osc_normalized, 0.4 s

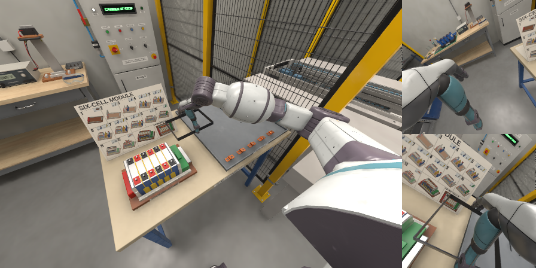R 684 -236 143, -1 -1 -100, 100 9 -1, 119, tips 21 -28 144, 31 143 146, 6 142 148. L 456 519 330, 1 0 -100, -94 -34 0, 119, tips 21 13 152, 30 -130 154, 6 -130 154. Base. Head -28 46. Camera 169 -38 617, 61 -33 -72, -47 -88 0

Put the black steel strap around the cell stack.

[-0.270, 0.500, 0.080, -0.007, 0.015, -0.001, -1.00, 0.000, 0.000, 0.000, 0.000, 0.000, 0.000, 0.000, 0.000, 0.000, 0.000, 0.000, 0.000, 0.000, 0.000, 0.000, -1.00, 0.000, 0.000, 0.000, 0.000, 0.000, 0.000, 0.000, 0.000, 0.000, 0.000, 0.000, 0.000, 0.000, 0.000]
